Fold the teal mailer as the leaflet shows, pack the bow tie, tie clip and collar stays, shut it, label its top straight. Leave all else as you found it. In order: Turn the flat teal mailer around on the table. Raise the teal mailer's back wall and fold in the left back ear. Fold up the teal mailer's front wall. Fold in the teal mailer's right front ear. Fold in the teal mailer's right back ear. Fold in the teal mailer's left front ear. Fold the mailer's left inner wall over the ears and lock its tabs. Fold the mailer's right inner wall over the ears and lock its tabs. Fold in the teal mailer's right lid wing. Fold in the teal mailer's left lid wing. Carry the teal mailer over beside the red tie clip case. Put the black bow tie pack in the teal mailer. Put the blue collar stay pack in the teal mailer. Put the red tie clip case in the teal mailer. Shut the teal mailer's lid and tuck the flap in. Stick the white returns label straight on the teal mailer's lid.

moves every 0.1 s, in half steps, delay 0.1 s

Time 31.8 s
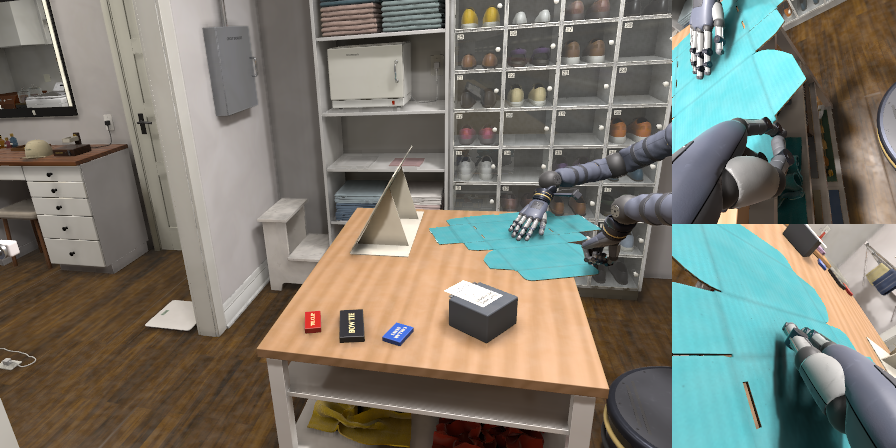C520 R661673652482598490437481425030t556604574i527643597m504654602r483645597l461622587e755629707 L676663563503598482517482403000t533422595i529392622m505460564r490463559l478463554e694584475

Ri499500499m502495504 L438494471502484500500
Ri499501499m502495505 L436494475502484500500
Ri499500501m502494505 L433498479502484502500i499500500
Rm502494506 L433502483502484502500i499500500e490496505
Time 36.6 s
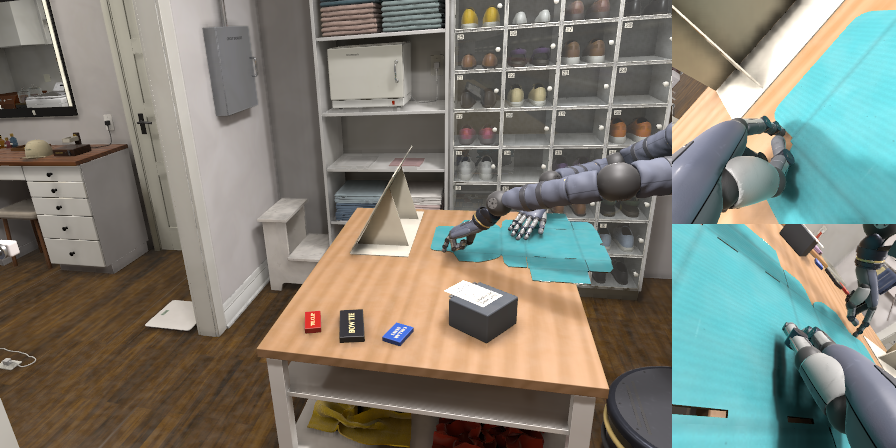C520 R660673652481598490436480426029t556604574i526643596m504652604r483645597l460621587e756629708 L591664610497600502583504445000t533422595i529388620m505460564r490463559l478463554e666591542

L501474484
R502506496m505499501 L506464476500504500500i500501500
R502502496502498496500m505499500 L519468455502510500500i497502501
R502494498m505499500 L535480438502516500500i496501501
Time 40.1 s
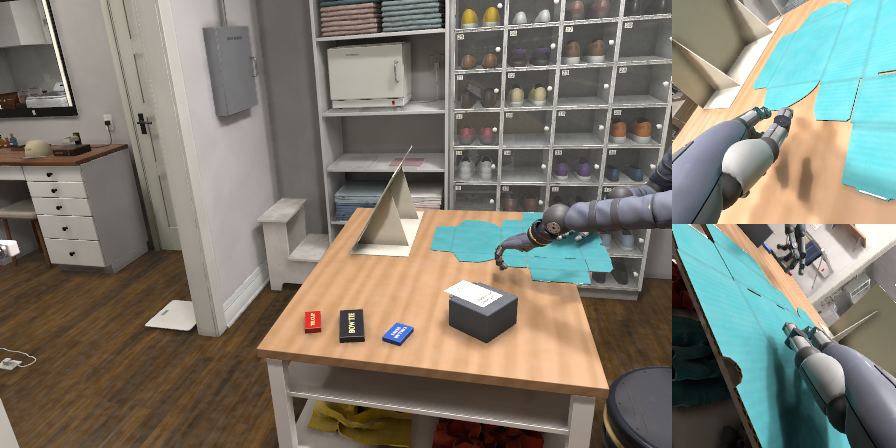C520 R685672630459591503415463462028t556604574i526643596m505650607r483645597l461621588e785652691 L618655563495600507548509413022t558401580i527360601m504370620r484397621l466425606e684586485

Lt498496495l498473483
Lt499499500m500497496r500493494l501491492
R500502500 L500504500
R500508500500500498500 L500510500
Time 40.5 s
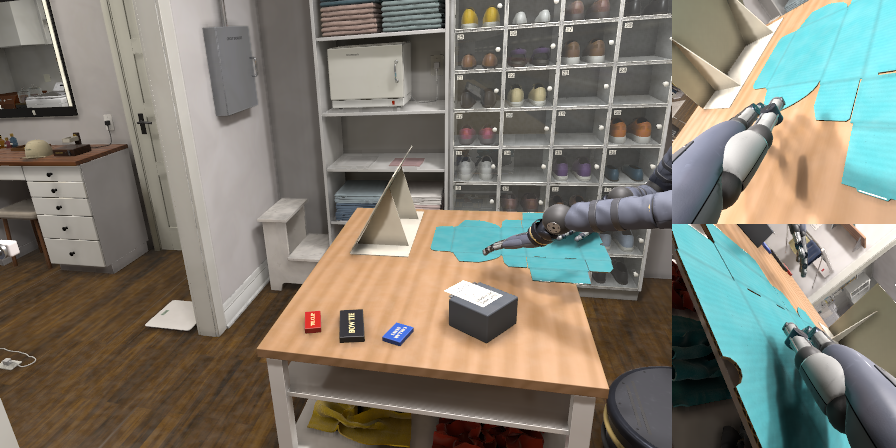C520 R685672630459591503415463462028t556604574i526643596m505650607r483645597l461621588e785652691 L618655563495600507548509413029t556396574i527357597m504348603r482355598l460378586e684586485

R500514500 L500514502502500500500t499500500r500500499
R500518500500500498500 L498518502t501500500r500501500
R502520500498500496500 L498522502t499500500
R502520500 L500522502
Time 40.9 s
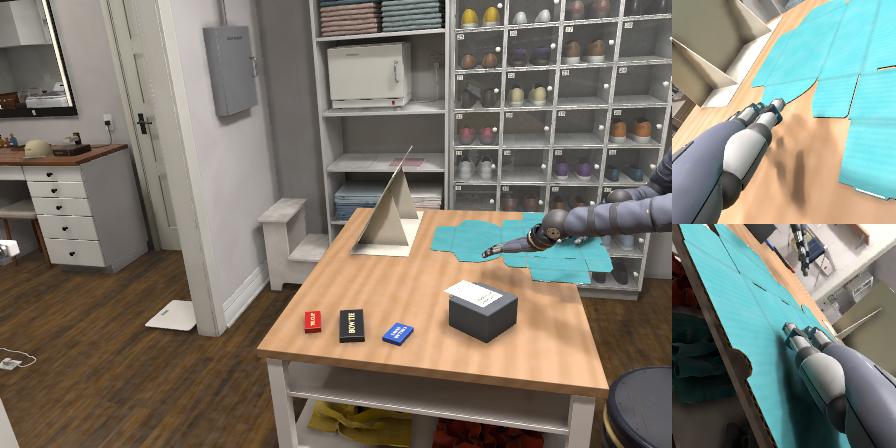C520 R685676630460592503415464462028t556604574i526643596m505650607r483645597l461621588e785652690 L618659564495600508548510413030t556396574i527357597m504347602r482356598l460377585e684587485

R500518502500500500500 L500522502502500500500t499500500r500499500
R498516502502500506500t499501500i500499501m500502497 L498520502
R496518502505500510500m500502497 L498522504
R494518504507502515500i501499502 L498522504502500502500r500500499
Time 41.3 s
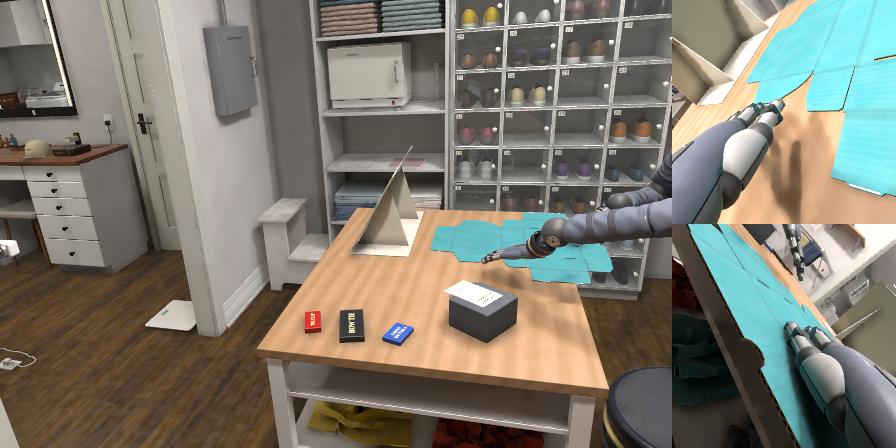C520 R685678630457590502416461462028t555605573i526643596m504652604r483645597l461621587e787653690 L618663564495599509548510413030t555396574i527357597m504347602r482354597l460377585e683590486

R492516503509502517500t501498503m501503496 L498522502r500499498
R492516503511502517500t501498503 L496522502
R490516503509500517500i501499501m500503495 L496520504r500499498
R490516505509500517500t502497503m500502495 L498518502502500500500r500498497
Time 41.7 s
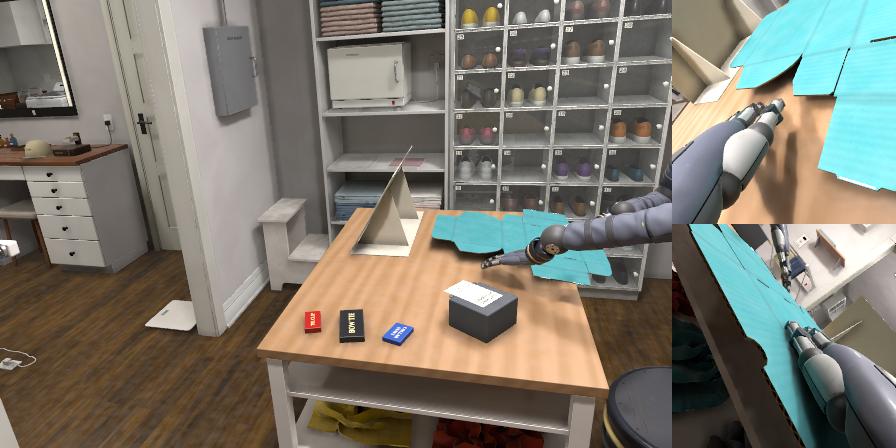C520 R683679630444583506423450461028t554606572i527644596m504652603r483645597l461621587e793655685 L617668565494599510548511413030t555396574i527357597m504347602r483356599l460377585e683592487

R490514503509502515500t502497504i501499502m500502495 L496514506504502502500r500498497
R492514503509502511500m500503494 L495512512506504502500
R494512504508502505500t501497504m500500501 L490514523510510503500
R496510504506502500500i501497504l499502497 L485522535514518505500r500497497
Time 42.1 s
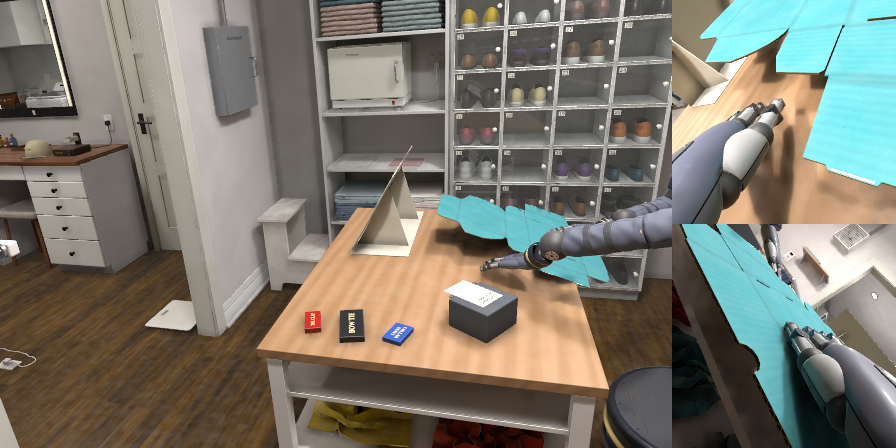C520 R681680631435575508429443459031t555605574i526645595m504655598r483645597l461622587e798657679 L617671567493599514545515412030t555396574i527357597m504347602r483357601l460377585e682596488

Rt502497503i501495505 L483526545517520507500
Rt502497503i501495505m500498502 L482526551519520508500
Rt501498503i501496504 L486522553517520507500r499498497
Ri501498502 L492518556514518507500r500499498
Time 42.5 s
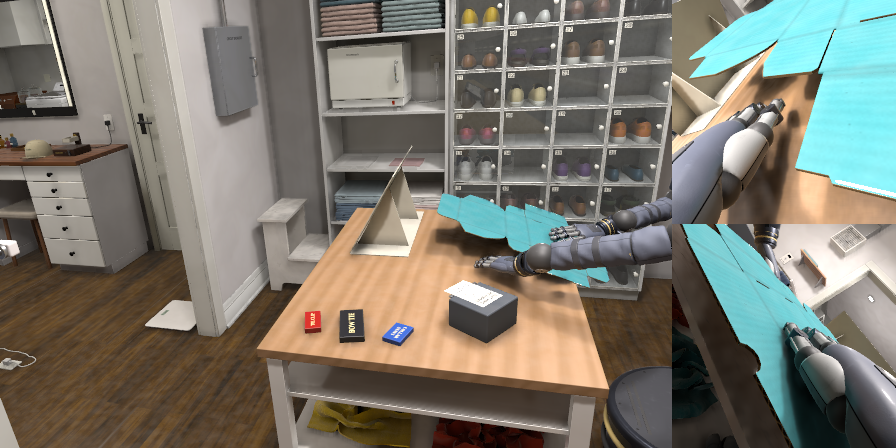C520 R681680631434574508430442459030t555604574i526644596m504653602r483645597l460621587e799657678 L613675577492596528531529409030t555396574i527357597m504347602r483355598l460377585e681608495

Rt501498503 L495514560512516505500r500500499e486530549
Ri502497503m500499501 L497510562510514503500r500501501
Rt502497503m500499502 L497508560508514503500
L500508558506512500500
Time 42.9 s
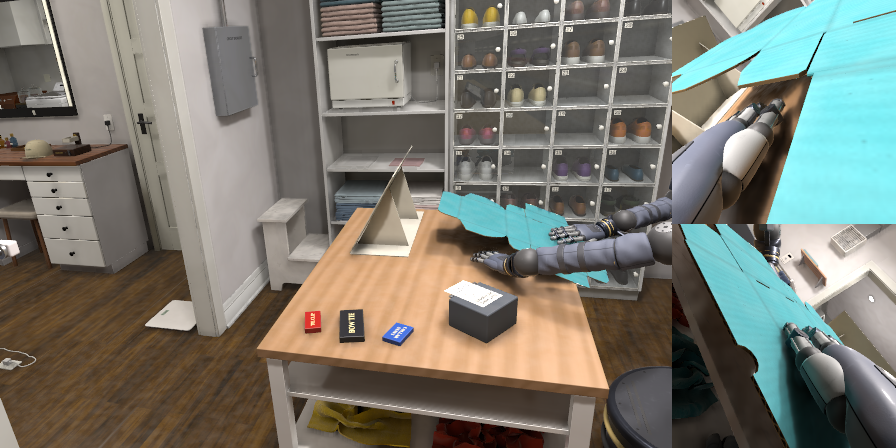C520 R681680631434574508430442459030t555604574i527644595m504654601r483645597l460621587e799657678 L613678590493593537519537409030t555396574i527357597m504347602r482355597l460377585e679616506

R498510502503502492500t501498503 L500506548504510500500
R500510502501502488500t503497503i501497504 L499504534504506500500
R502508502501502482500i501496504m500500501 L499504516502504500500
R504506500500502476500t501498503i501496505
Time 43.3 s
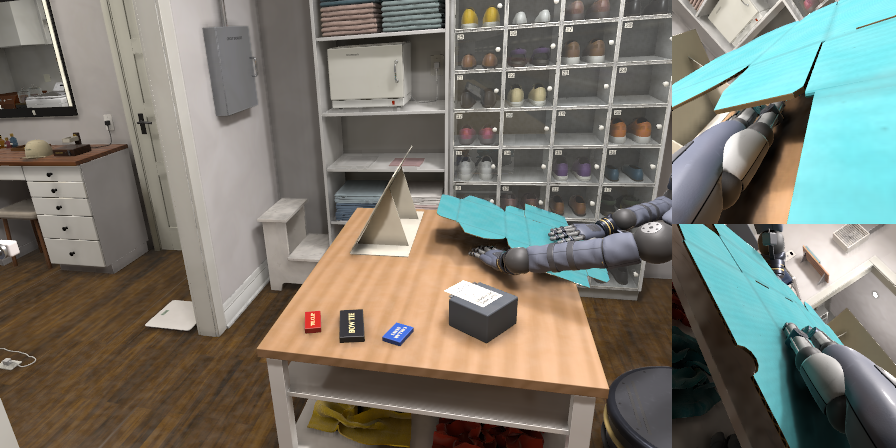C520 R682680631437577507428444460031t555604575i527644596m504654602r483645597l460621587e798657679 L613679600495591540513541409030t555396574i527357597m504347602r482355597l460377585e677619516

R506508500498502474500m500500499 L498500502
R506508500498502472500m500499501
R506510500500500472500t502498502
R506512502500500472500m500499501 L498502500m500501501
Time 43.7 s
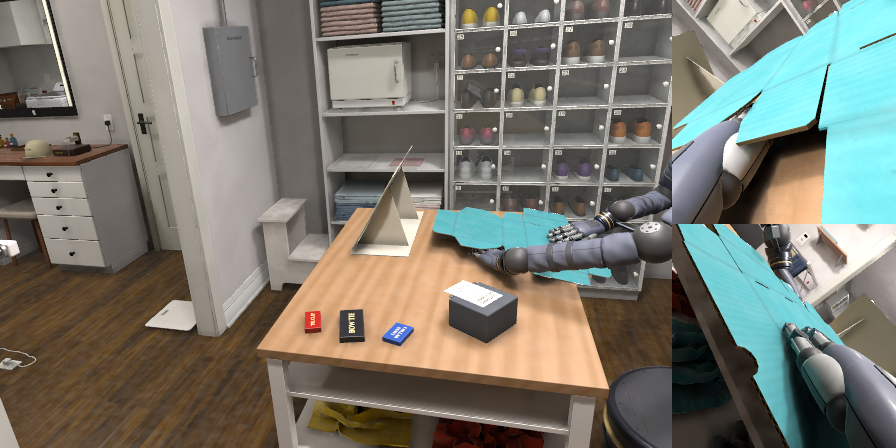C520 R684679630449586503420454462030t555604575i527644596m504654602r483645597l460621587e792655686 L613679600495591540512540409030t555396574i527357597m504347601r482355597l460377585e677620517

R506514502496500472500m501500500 Lt500499500m500500501
R504514502494498473500m501498501 Lt502500500m500501501
R502516504494496473500m501499500 Lt501500500i499500501m500500501
R500516504492494473500t501500500m501498502
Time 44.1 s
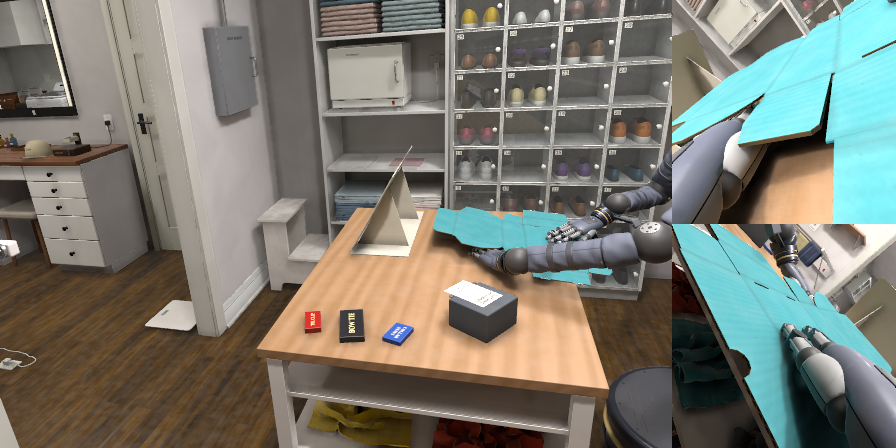C520 R685678630461592497415462463033t556603576i527645595m504656600r483645597l460622587e787652691 L613679600495591540512540409030t556396574i527357597m504347602r482355597l460377585e677620517

R498518504490494473500i501494506m501497502 Lt499500500i499500500
R498520504488494471500t499502498m501496502r500498502 Li500501501m500500499
R498522504490494471500i500494507m501497502r499498503l500501499 L496500500500500500500i500501501m500499498
R498522504494496473500i500494507m501498500l500501499e464480521 Li500499499m500499499
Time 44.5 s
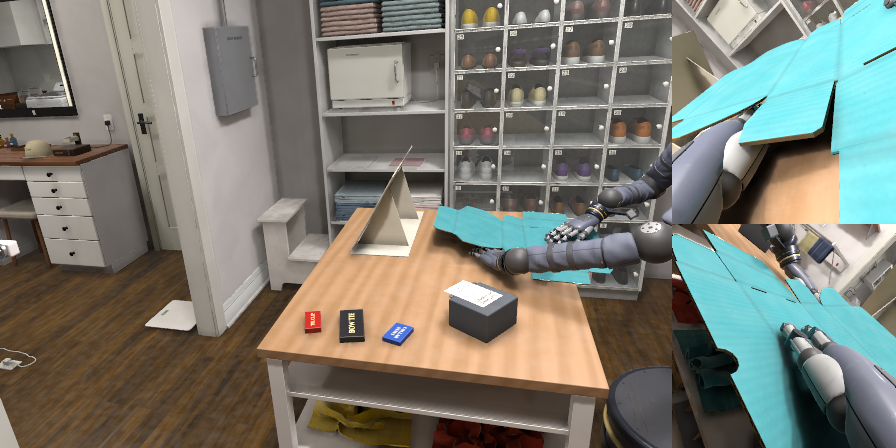C520 R686677630471594485414467462033t557603575i528644595m505657598r483647594l461623586e783648696 L614679600495591540512541409030t555396574i526357598m504346602r482355597l460377585e677620517

R498524504498498478500t498501500i499493508m500498500l499500499e469486514 Lt499499500i500499498m500500501
R496524504502498480500t501500500m500497502r498497504l499497502e473494506
Rt501500500m499496504r497496505l499497502 Lt499500500i500499498
Rt499500500i498493508m499496505r497495505l498499500 Lt500500499
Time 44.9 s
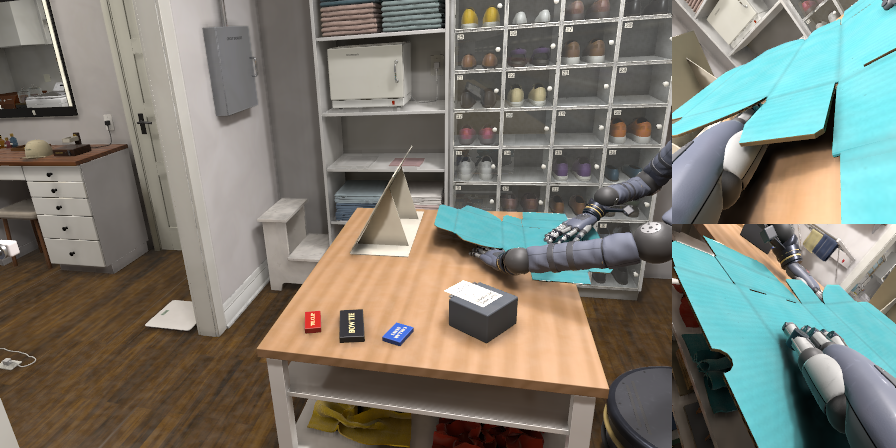C520 R686677630474595481413469462031t556604575i529644596m505656596r484648594l461623585e781645699 L614679600495591540512541409030t555396574i526357597m504346602r482355597l460377585e677620517

Rt499500500i498493508m499496505r497495505l498499499 Lt501500500i500499499
Rt497501500i497493507m499496506l498500498 Lt501500500
Rt499501500r497494507l498499498 Lt499500500
Ri497493507m499496506r497494506l497500497 L498494502t500500501i501500500
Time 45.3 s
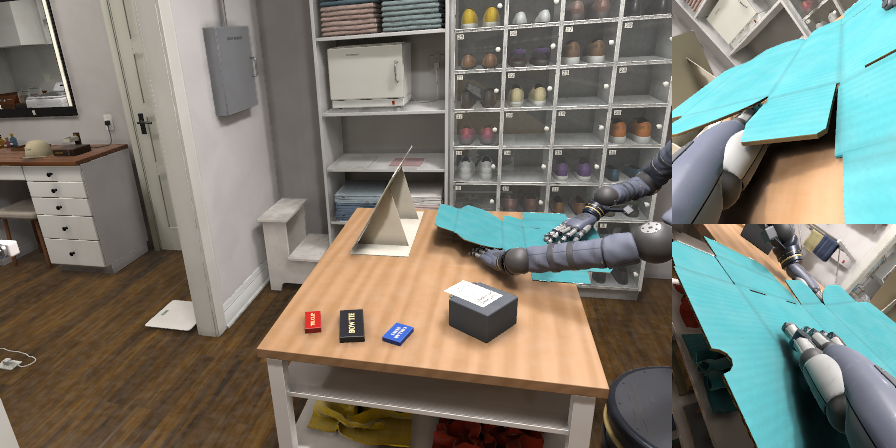C520 R686677630474595481413469462031t555604575i528644597m505655598r483647594l461623586e781645699 L613679600495591540512540409030t556396574i526356597m504346602r482355597l460377585e677620517

Rt502499500i497493507m499495506r497494507l498498499 L502486502500498500500
Rt501500500m500495507l498500497 L510472501498500504500
Rt500500499r497492509l499500499 L520460498496504506500t501500500e499464458
Rt499500500i497493507m500494507r497493508 L531456494493506508500
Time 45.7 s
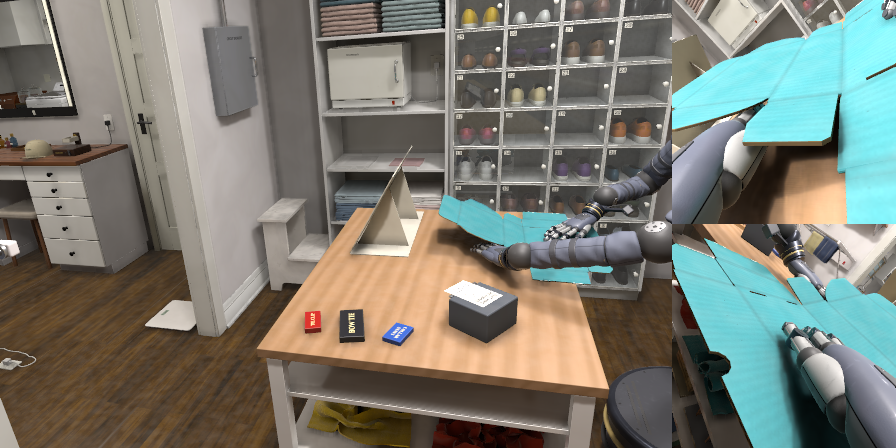C520 R686677629474595481414468461031t557604574i527643597m504656598r482647594l459622583e781645699 L615675599493592539511540409030t554396575i527357597m504346602r482355597l460377585e677618513

Rt498501500m500494507r497492509l501500502 L537458491493508510500
Rt495502501m500494508l502500503 L545464489493510512500t503500498
Rm500494508r498491509 L551470488493510512500t503500498
Rt501500500m500493508r498491509l501498503 L555482486495508510500t504500497
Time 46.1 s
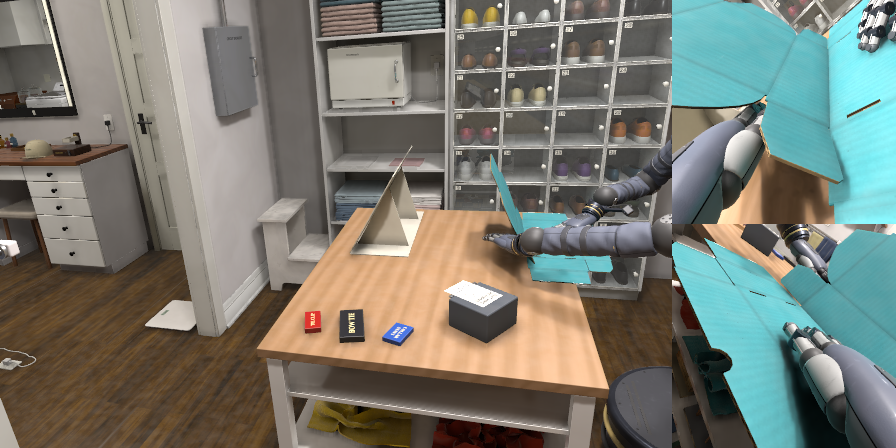C520 R686677629474594480414468461030t554605574i527643597m504655600r482646596l460623584e781645699 L623666597487593535503536407029t552395576i527357597m504346602r482355597l460377585e678610503

Rt502499500m500493508r498491509l500500501 L555496484497504510500
R500528504r497491509 L555512484497500510500t507501498e521482458
Ri497494507m500492509r497491510 L553526484497498508500t509502498e521488463
Rm500492508 L545532487500500506500e518500473
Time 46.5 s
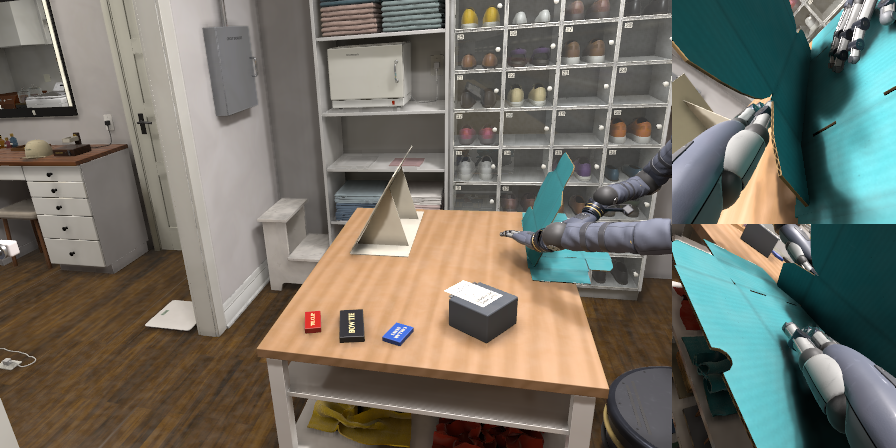C520 R686676629473594480414467461030t555604575i527643597m504655600r482646596l460623585e781645699 L633664593481592534501534406027t547393573i527356597m504346602r482355597l460377585e682605493

Ri497494507m500491510 L535534491500502506500t512504500
Rl500500499 L518524495t511504501
Ri497495506m500491510 Lt513505501
Ri497495505m500491509r498491509l500500499 Lt514506501
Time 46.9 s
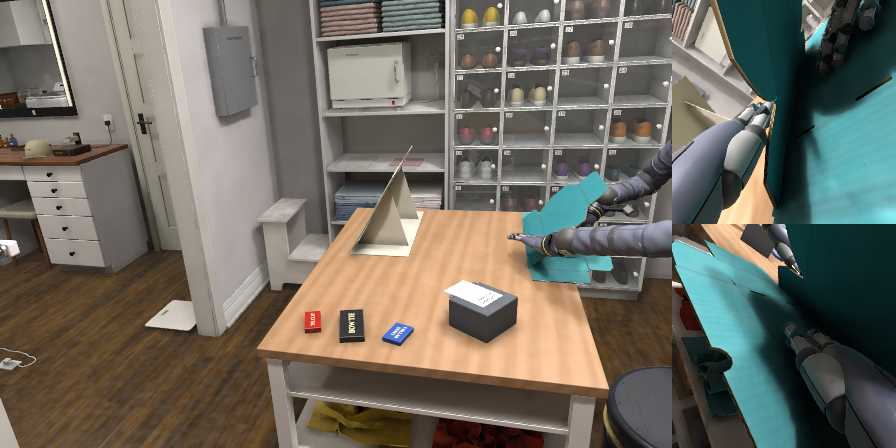C520 R686677629473594480414467461030t555604575i527643598m504655600r482646597l460623585e781645699 L637667592478591534502535407026t547392573i527356597m504346602r482355597l460377585e684605489

Rm500490510l500500501 L514522497t516507501
Rm500491509l500500501 Lt517508501
Rm501491510r498490509 L508518499t519508502
Rr498491509l500500499 L500512500498506504500t520509502
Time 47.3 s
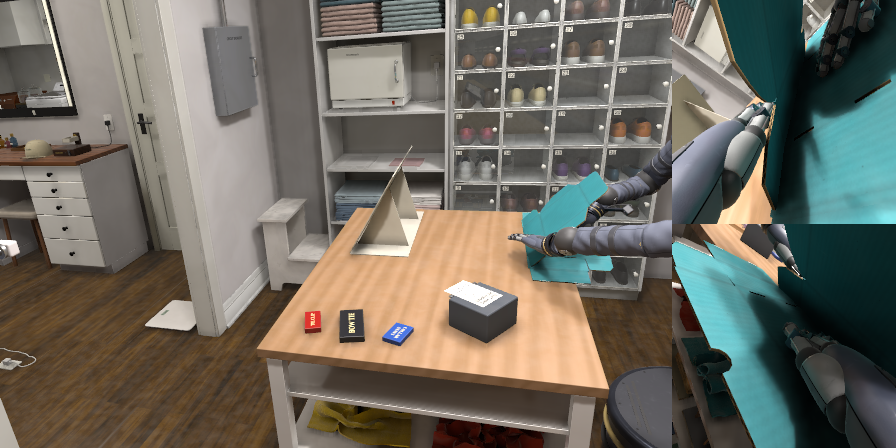C520 R685676629473594480414467461029t555604575i527642599m504654601r482645597l460623585e781645699 L638667592479592534503535407026t546392573i527356597m504346602r482355597l460377585e684604489

Ri497496503r498491509l500501498 L481500507498508500500t520509502
Ri497496502 L461484513498508498500t518509501
Ri497497502m501492508l500501498 L438490519500504494500t516508500
Ri498497501m501493508 L420508524501500488500t511506499
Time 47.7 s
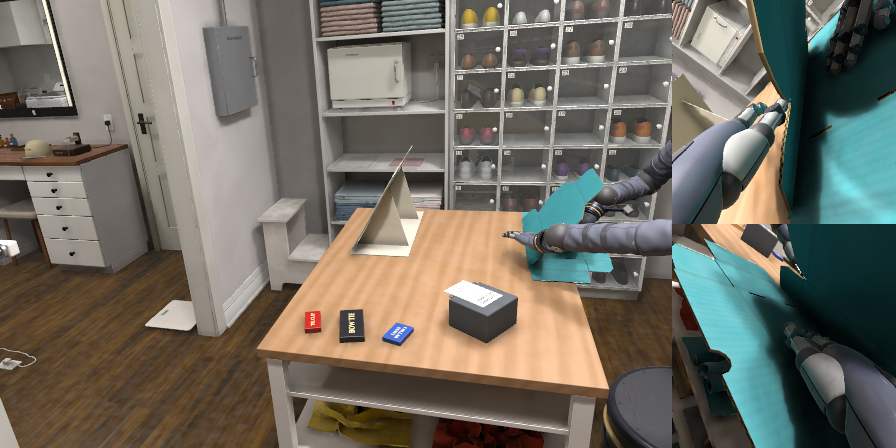C520 R686677629473594480414468461029t555604575i526642599m504654602r482645597l460622586e781645700 L632664594482592534500535406034t564400575i527356597m504346602r482355597l460377585e682605492

Ri498497501m501492508 L419526514501500486500t503502499e471526570
Ri498496502m501491509 L426534496501500486500t501500499
Rm500490510 L438528469497506488500t494496500
Ri498498502m500491509 L448516442491514489500t490494500
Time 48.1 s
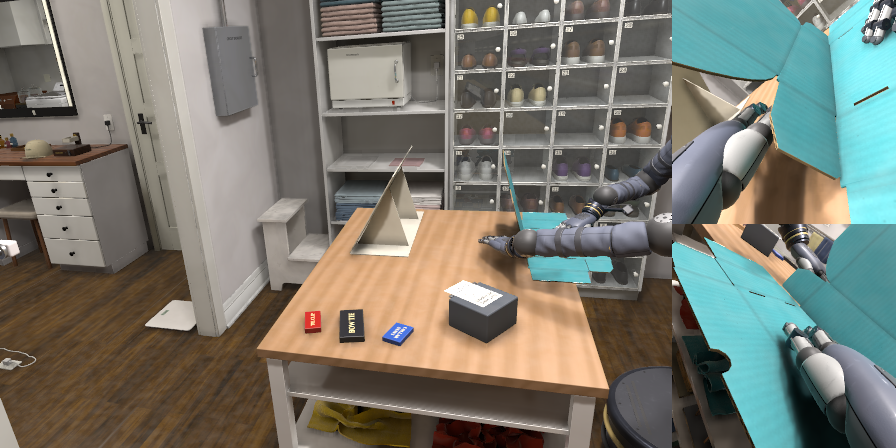C520 R685677630474594481414468461029t555604575i526641597m505654601r482645597l461622587e780645699 L617669595493593535504535406037t570403574i527356597m504346602r482355597l460377585e677611506

Ri499498503m500490509 L465496431487514489500t489494500
Ri499499501l499502497 L487478435483512489500t490495500
Ri499498503 L508460442479508486500e496452474
Ri499498503m500489510l499502496 L524444448479502486500e502442452
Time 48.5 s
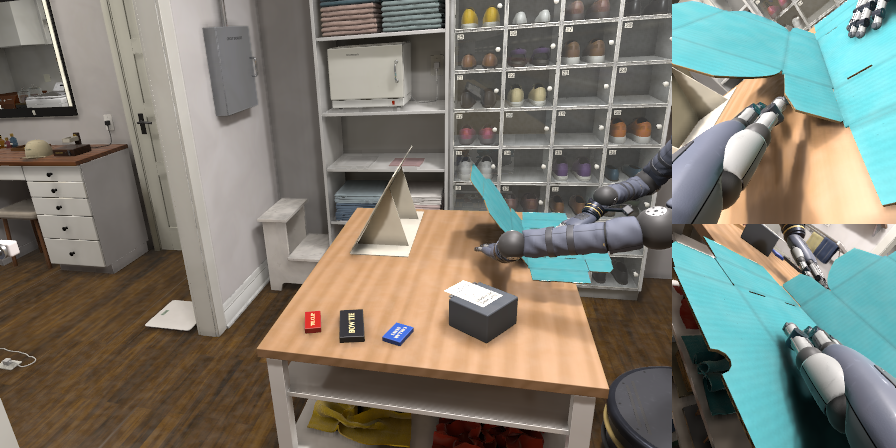C520 R685677629474595481414468461029t555604575i526642597m505654601r482645597l461622587e780645699 L612666581503597525497525403031t558397574i527356597m504346602r482355597l460377585e674609511

Rr498490510l499502496 L530442452481500487500t501500500
Rl498502495 L527450458483500489500t501500500
Ri500497504m500489512l498503494 L520464469485502491500
Rl499504494 L511476483490500493500
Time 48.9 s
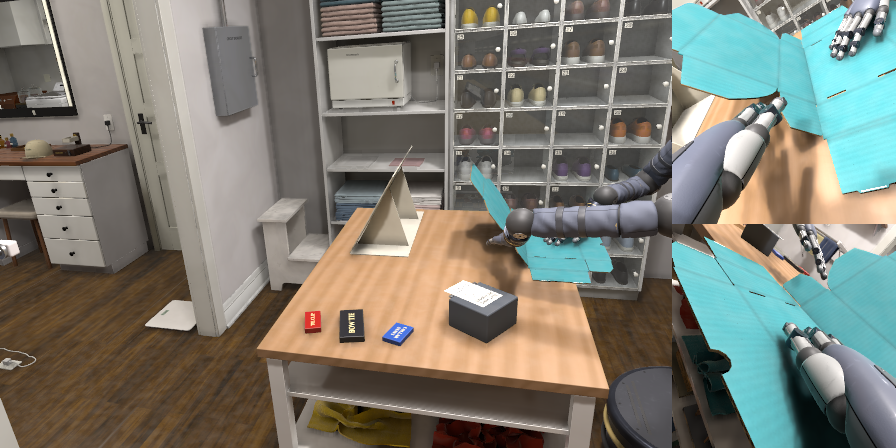C520 R685677629474595481414468461029t555604575i526642598m504653601r482645597l460623586e780645699 L619654570512599512498512401030t557397574i527356597m504346602r482355597l460377585e675598502

Rm500490511l500502497 L505488492494500496500t498500500
Ri500498502
Ri500499502
Rl500501498
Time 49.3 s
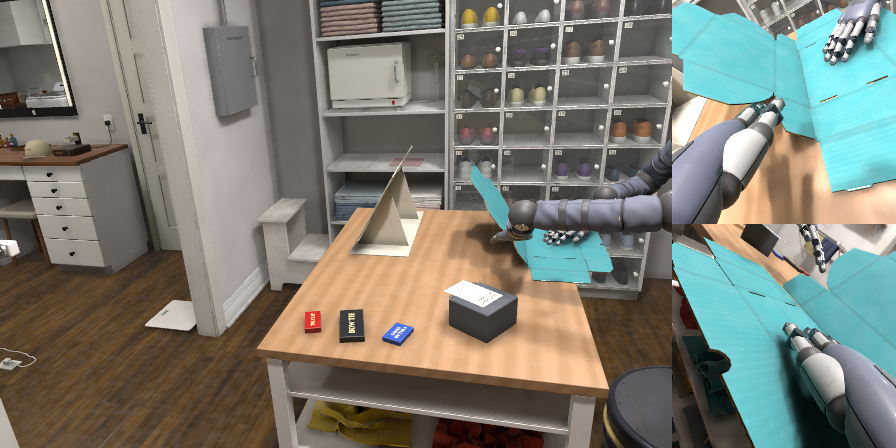C520 R685677630474594481414468461029t555604575i526642598m505654601r483645597l460623585e780645699 L621651568514599508498508400030t555396574i527356597m504346602r482355597l460377585e676595499

Ri500499501l500501498
Ri500499501m499489511r498489510 Lt500499500
Rm499489512l500499500
Rl500501499 L492506501
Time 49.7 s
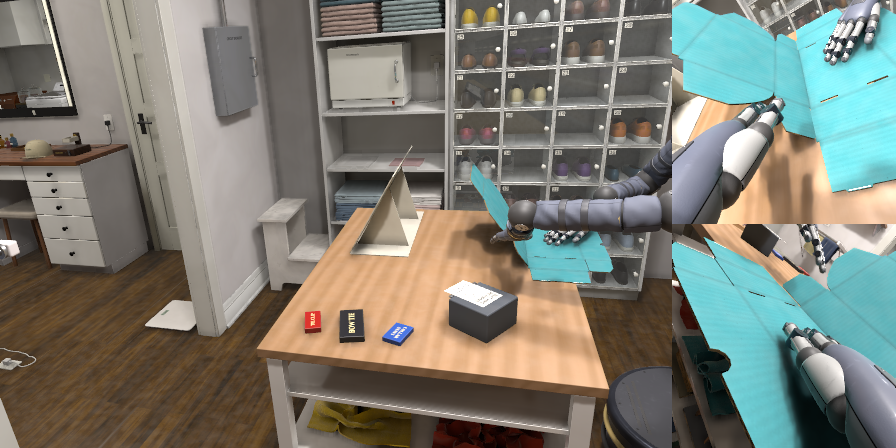C520 R685677630474594481414468461030t555604575i526643598m505654601r483645597l460622586e781645699 L621651568514599508498508400030t556396574i527356597m504346602r482355597l460377585e675595499

Ri500499501r497489511l500501498
Rm499490510r498489511 Lt501501500
Rl500501498 L496504502
Ri501500500m499491510r497489511l500501497 Lt500500501
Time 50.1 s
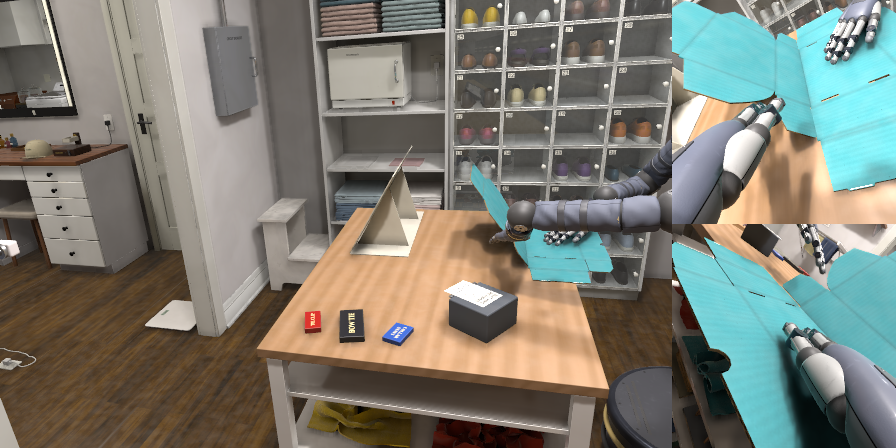C520 R685677630473594481414468461030t555604575i526643598m505654601r483645597l460622587e781645699 L620652568514599508498508400030t556396574i527356597m504346602r482355597l460377585e675595500

Rm499489511l500501497 Lm500499498
Rl500501496 Lt504502502i499502503m500500499
Rm499486513 Lt519521513i499511512m501506506r500511510l500502502
Rm499488511l499501497 Lt520551531i498521519m502523517r503553523l503525517
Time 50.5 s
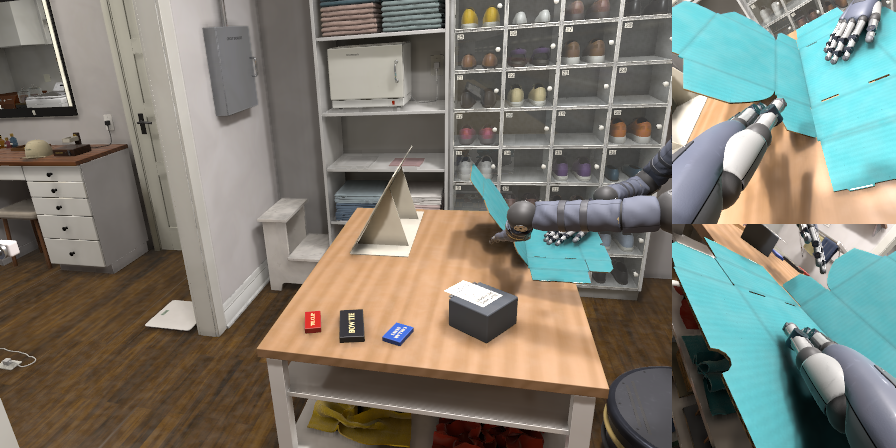C520 R685677630474594481414468461030t555604575i527643597m505654601r483645597l460623586e781645699 L620652568514599508498508400031t558398575i527357598m504346601r482355598l460377585e675595500

Rl500500501 Lt497578545i498528522m502538522r506594501l512566512
Rl500501501 Lt453592538i498527517m501537516r507590461l517579482
Rl500499502 Lt442571520m501525507r505553450l513556459
Ri500500499m499488512 Lt459539504i499509504m500512502r502514467l509521462
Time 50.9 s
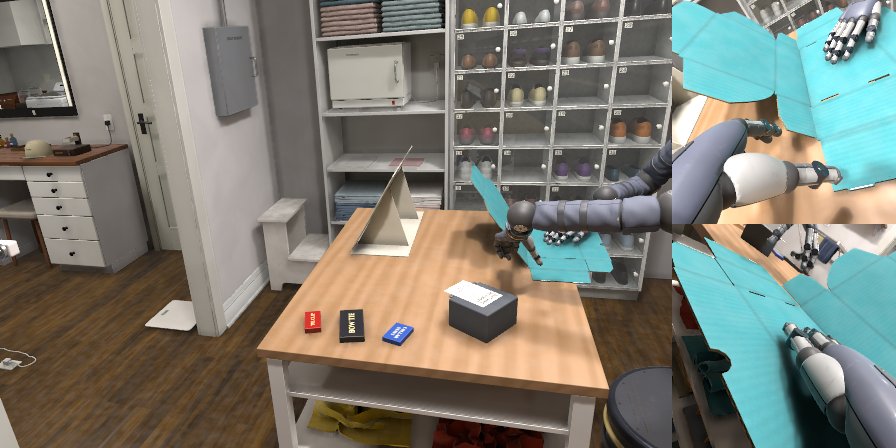C520 R685677630474594481414468461030t555604575i527643597m505654601r482645597l460624584e780645699 L620652568514599508498508400083t549484625i524388622m506386624r489456589l471454588e675595500

Lt484518497
Lt492507498r500500495l502500495
Rr497488512 Lr500499496
Rm499487513
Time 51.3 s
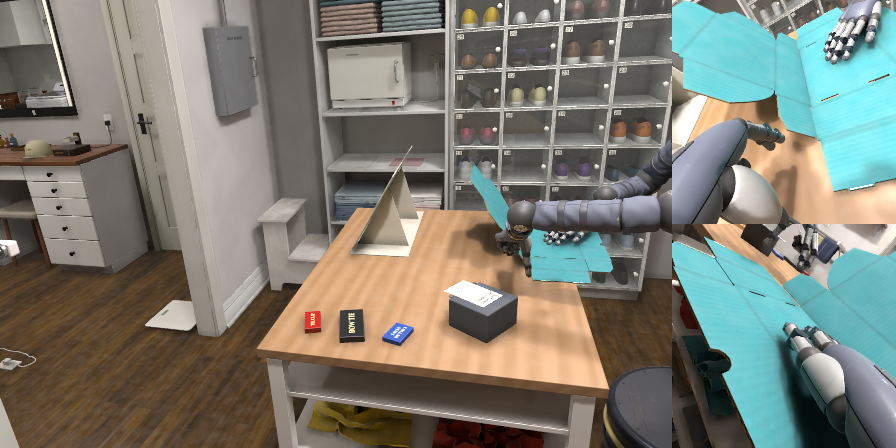C520 R685677630474595481414468461030t555604575i527643596m505654601r482645597l460622585e780645699 L620652568514599508498508400096t518512623i524394624m506393625r490461568l479461561e675595500

Lt498500500
Ri500500501r497488511 L496506502498494500500
Rr497489511 L498510504492486499500
L500514506486478499500
